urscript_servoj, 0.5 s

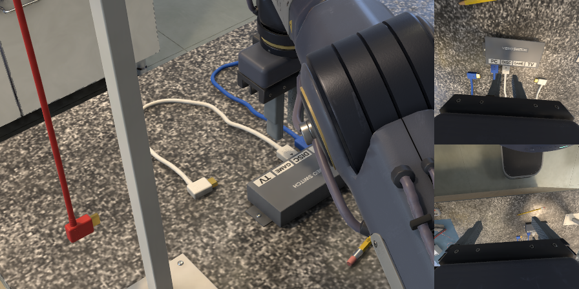R joints -9 6 8 93 -20 88 18, 391 -215 280, 0 0 -100, 0 100 0, 110. L joints -26 72 0 38 -20 78 31, 623 -55 69, 4 0 -100, 0 100 0, 23. Torso joints 507. Camera 115 400 641, 62 -43 -66, -61 -79 -6
servoj([-0.1509, 0.0971, 0.1381, 1.6182, -0.3481, 1.5334, 0.3213]) # right
rq_move(0) # right
servoj([-0.4576, 1.2533, 0.0066, 0.6573, -0.3471, 1.3682, 0.5488]) # left
rq_move(202) # left
set_torso([0.507])

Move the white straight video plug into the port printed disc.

servoj([-0.1509, 0.0983, 0.1381, 1.6168, -0.3483, 1.5337, 0.3212]) # right
servoj([-0.4891, 1.0791, 0.0090, 0.7982, -0.3354, 1.4108, 0.5673]) # left
rq_move(37) # left
